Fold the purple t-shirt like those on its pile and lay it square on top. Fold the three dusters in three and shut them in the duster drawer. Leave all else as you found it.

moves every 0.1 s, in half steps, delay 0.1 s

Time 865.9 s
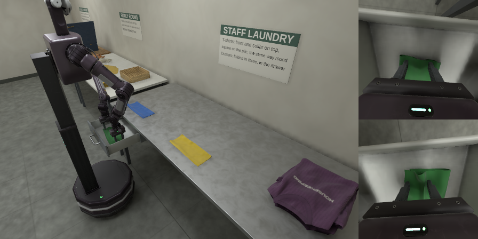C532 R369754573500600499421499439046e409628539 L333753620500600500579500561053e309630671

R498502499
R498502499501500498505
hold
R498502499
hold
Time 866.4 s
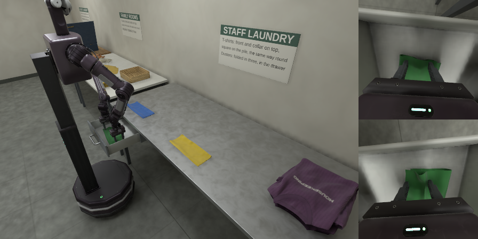C532 R369754573500600500421500439051e409628538 L333753620500600500579500561053e309630671

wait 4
R498488499502500501503 L498486499500500500503
R498474499 L497474500500500500503
R500466500 L499472502500500500503
R499462502500500500518 L499470502500500500515
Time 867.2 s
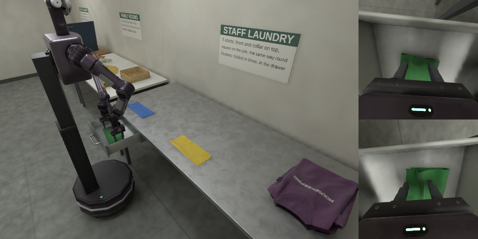C532 R369750573499600500421499439053e410626537 L333749620500600500579500562053e308628673

R497454503 L499458502
R496446505 L497446503
R496442505e519476493 L496442507e491472529
R496440505e520476496 L495442506e492472528
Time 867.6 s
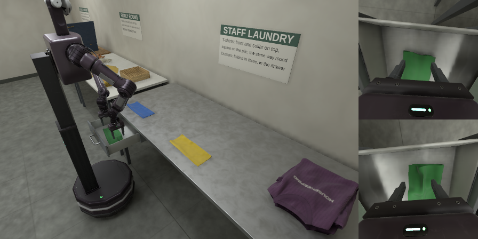C532 R368740574499600500421499439069e414622534 L332739621500600500579500562068e306625678

R496440505 L498440506e489474525
R495440506 L498440506e489476522
R495442506 L495442506
R496446505 L495446506
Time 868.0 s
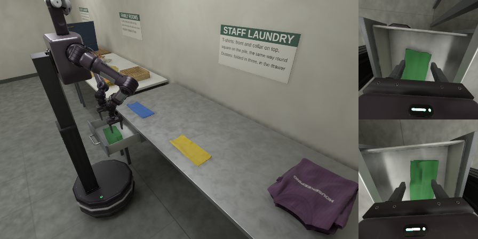C532 R368726575499600500421499439069e418617532 L332726622500600500579500562068e304619683

R496466502 L497466503
hold
hold
hold
hold
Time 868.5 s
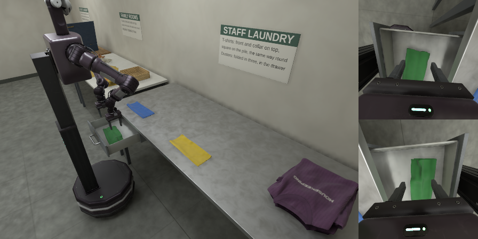C532 R367721576499600500421499439069e419615531 L332720623500600500579500562068e302616686

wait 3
L498500499
hold
hold
R497524497501502498496
R494548495500504497500
R492558493498506499500
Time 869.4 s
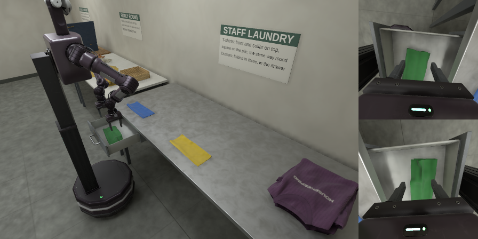C532 R367724576500600500420500440069e419616531 L332720623500600500579500562068e302616686

R494556495500506500500
R492556493503506500496e484520513
R495556493501506498500
R495558493500506500496
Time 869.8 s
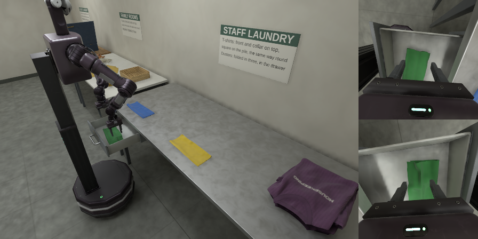C532 R366737574500600500418500443061e415621533 L332720623500600500579500562068e302616686

R494554495500506500500
R495540496501502498496
R497526497
R500520497500500500496
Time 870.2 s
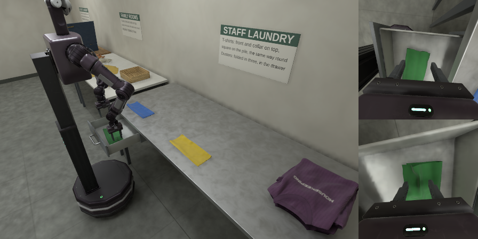C532 R365748574501600500416501446053e410627536 L332720623500600500579500562068e302616686

R498518499
R499518502502500501496
R500518500
R500510497500500500496
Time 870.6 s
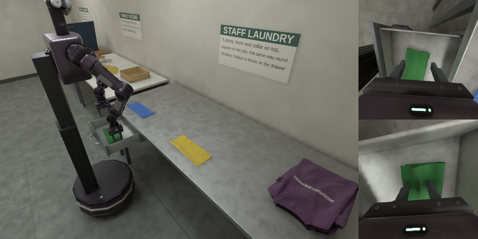C532 R365753574500600500416500446045e407629537 L332720623500600500579500562068e302616686

L498500499
R498500499500500500496
hold
R500500500500500500496
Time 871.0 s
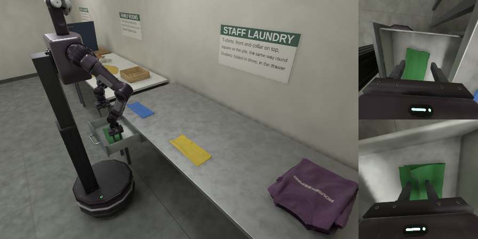C532 R365753574500600500416500446037e407629537 L331720623500600500579500562068e302616686

R500500500
R498502499501500498496
R498504499
R498504499500500500496
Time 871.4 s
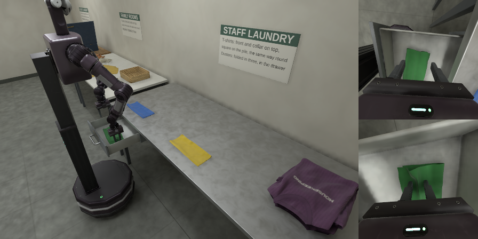C532 R365754574501600500416501446029e407629537 L331720623500600500579500562068e302616686

R500504500
R500502500
hold
R500502500500500500507
R500504500
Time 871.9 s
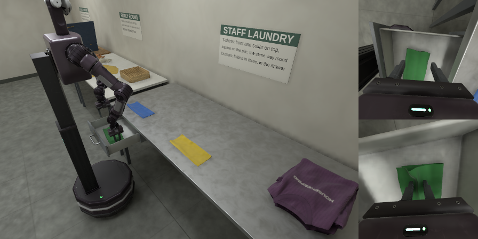C532 R365754574500600500416500446025e407629538 L331720623500600500579500562068e302616686

hold
R500502500
R498502499501500498507
hold
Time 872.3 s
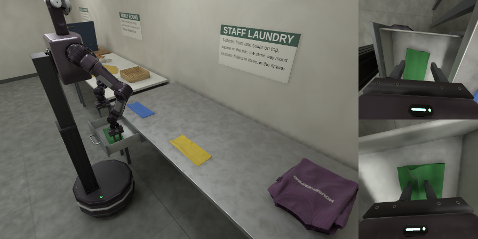C532 R365754574500600500416500446038e407630538 L331720623500600500579500562068e302616686

R498504496500500500506
hold
R498502496500500500507
hold
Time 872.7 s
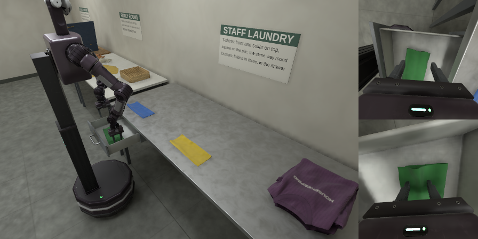C532 R365754574500600500416500446051e407630538 L331720623500600500579500562068e302616686

R500504497501500498507
hold
hold
hold
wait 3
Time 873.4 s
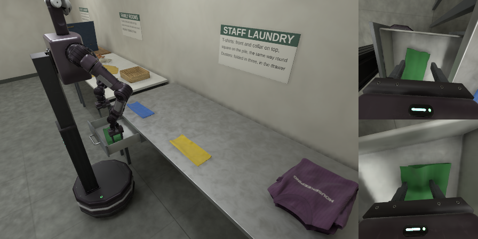C532 R365754574500600500416500446058e407630538 L331720623500600500579500562068e302616686

hold
R500474497500500500503
R498444499500500500512 L500498500500500500503
R502430504501498498500 L500492503
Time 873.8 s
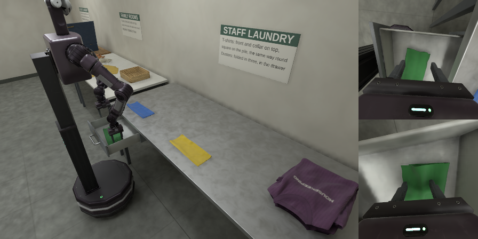C532 R365750574500600500416500446059e408629537 L331720623500600500579500562068e302616686

R503426508501496498500 L499484504
R504422511500496500500e529468491 L500482506501502498500
R504422511500494500500e528468495 L500482506
R505422512500494500500 L500482506
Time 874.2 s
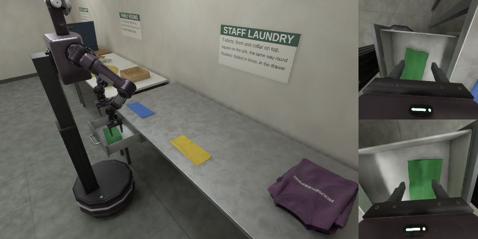C532 R366734576500600500418500443070e414622532 L332717624500600500579499561071e301615687

R505422512498494499500 L500482506
R504422511498494499500 L500482506
R508426512500496500500 L505482510
R526446525e518474513 L524482524
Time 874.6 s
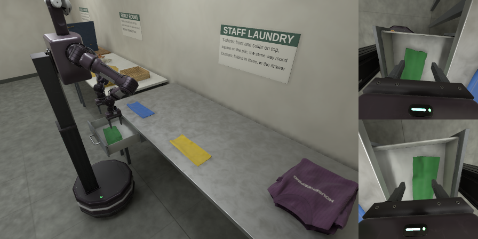C532 R367717579500600500420501440070e418617531 L332713626500600500579499561071e300613688

R547468540e513478525 L543480539
R556480548e512482523 L553480548
R555480550 L556480548
R553478548 L555478547e521474510
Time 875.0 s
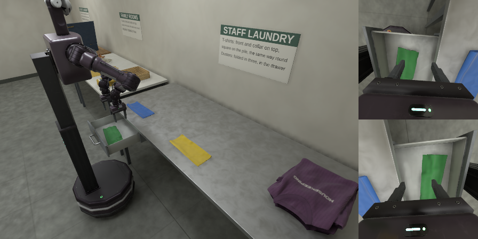C532 R377710587500600500420500440070e422612533 L342709635500600500579499561071e302609690

R553478546 L553478546
R556480545 L553480546
R555482547 L555482547
R558492550 L557492547
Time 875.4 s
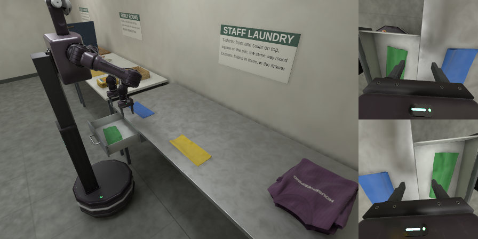C532 R390705598500600500420500440070e424608537 L355705645500600500579500561071e306604692

R559504551 L559504548
R562510551 L559510548
R559512551e498492543 L559510548
R559510551 L559510548
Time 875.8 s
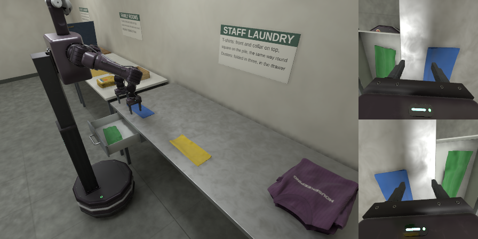C532 R404707609500600500420500440070e424606544 L368706656500600500579500561071e311603691

R560510549 L559512548e544496485
R562510551 L557512547e547496482
R557510547 L554508544
R533504526 L533504526
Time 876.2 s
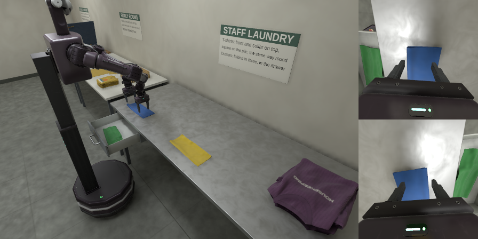C532 R418709620500600500420500440070e423605553 L382709666500600500579500561071e320602688

R509500508
L497498497
hold
hold
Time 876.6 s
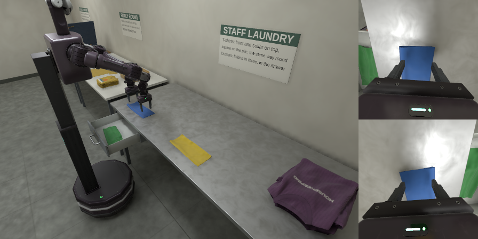C532 R420710623500600500420500439070e422605557 L385709668500600500579499561071e322602687

hold
hold
R500498497
hold
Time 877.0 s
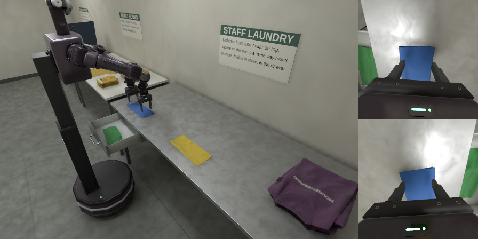C532 R420710623500600500420500439070e422605557 L385709669500600500579499561071e322602687

hold
hold
hold
R497512500500498500500 L494512500500498500500
R495524503500496500500 L493524502499498502500
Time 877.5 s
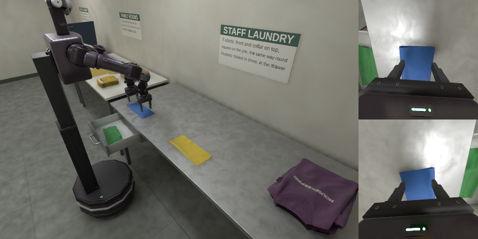C532 R421710623500600500420500440070e422605557 L385709669501600500579499561071e322602687

R492528503499494502500 L490530502499498502500
R493524505 L493526502500496500500
R496522502500498500500 L494524500
R497518500 L498518499
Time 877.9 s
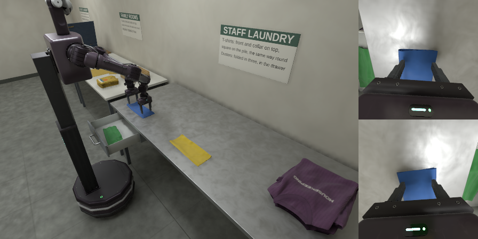C532 R420715624499600499422499437070e419608560 L383715669499600500578501563071e323605685

R498518499 L498516499
R498516496 L497516497
R498508496 L497510497
R498502499
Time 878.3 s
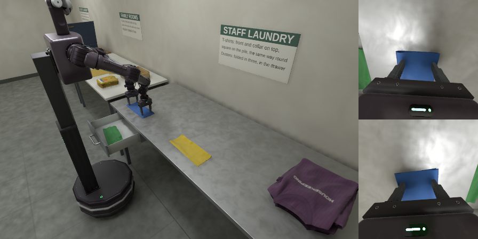C532 R419720624499600500423499437070e418610561 L383720669500600500578500563071e323607683

hold
R498498499
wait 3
R497496497 L500496500
hold
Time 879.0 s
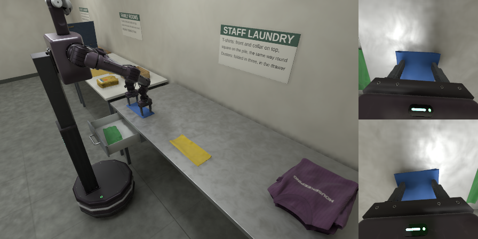C532 R419720624500600500423499437070e418610562 L383720669500600500578500563071e323608683

hold
R500498497
hold
R498500499 L497500497
R498502499 L497502497
R498504499 L498502499
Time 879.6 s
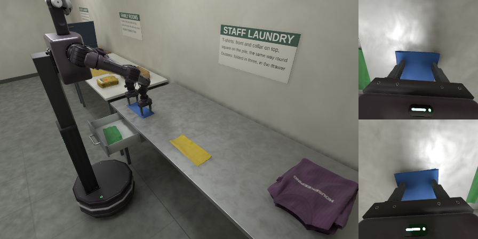C532 R419720624500600500423500437070e418610561 L383720669500600500578500563071e323608683

R498506499
R498506496 L500500497500500500497
R498506496 L498502499500500500509
R498506496
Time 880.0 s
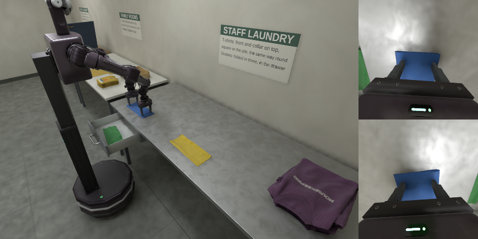C532 R419722624500600500423500437070e417611562 L383721669500600500578500563071e324608683

R497506497 L498500499
R497506497500500500496 L500502497500500500496
R498504496
L498502499
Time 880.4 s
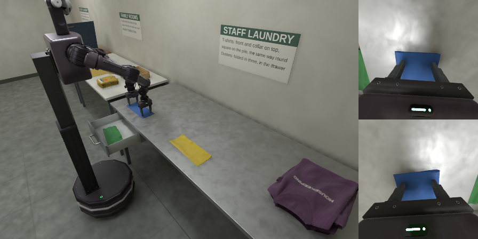C532 R419722624500600500423499437070e417611562 L383721669500600500578500563070e324608682

L498502499500500500496
R497504497500500500506
R497504497500500500506 L498502499
hold
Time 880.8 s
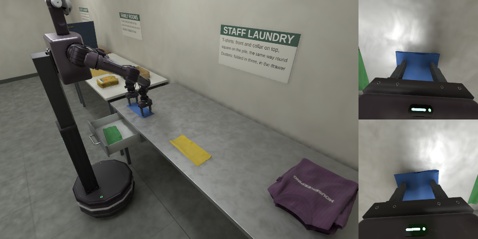C532 R419722624500600500423499437066e417611562 L383722669500600500578501563062e324608682

L498504499
R498502496500500500496 L498504499501500498496
R498504496
R500504497501500498496 L498504499500500500496
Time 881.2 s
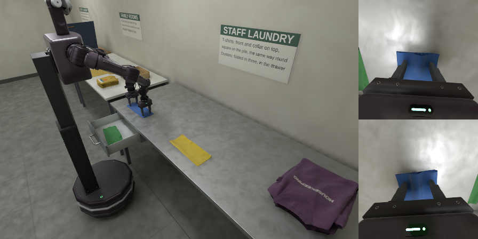C532 R419722624500600499423499437059e417611563 L383722669500600500578500563059e324609682

hold
R498504496500500500500
hold
R498504499500500500496 L497504500501500498496
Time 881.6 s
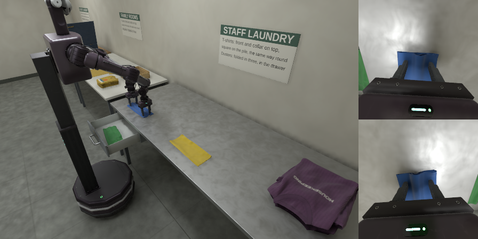C532 R419722624500600500423500437055e417611562 L383722669499600499578501563055e324609682

hold
R497504497500500500496 L497504500500500500496
hold
hold
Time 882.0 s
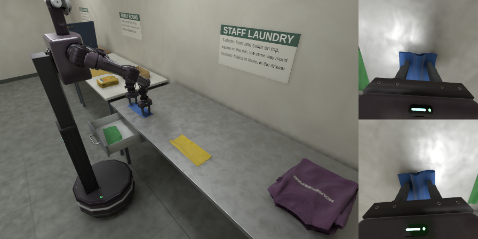C532 R419722624500600499422499437047e416611563 L383722669499600499578501563047e324609682

hold
hold
hold
hold
hold
hold
hold
hold
hold
hold
hold
hold
hold
hold
L497506500
hold
L497504500
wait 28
R500504497500500500496 L497504500501500498496
hold
hold
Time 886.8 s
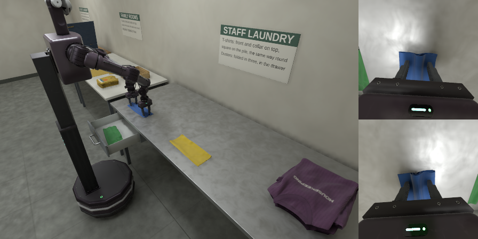C532 R419722624500600499423499437047e416611563 L383722669499600500578501563047e324609682

hold
R497504497501500498496
L497506500500500500496
R498504496500500500497
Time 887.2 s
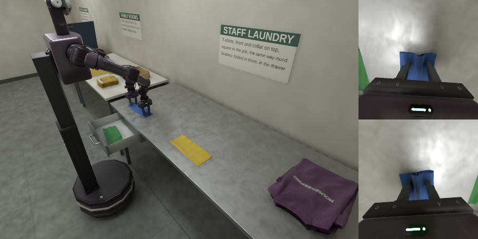C532 R419722624500600500422500437040e417611563 L383722669499600500578501563040e324609682

L497504500501500498497
R498506499
hold
R498504496500500500496 L498504499500500500496
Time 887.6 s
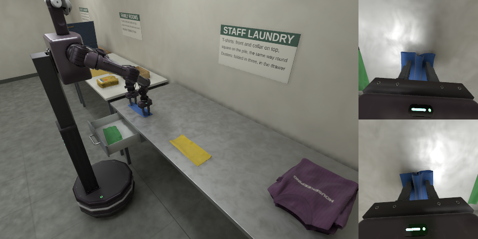C532 R419722624500600499422499437037e416611563 L383722669500600500578501563037e324609682

hold
R500504497500500500497 L499506502501500498497
hold
L497504500
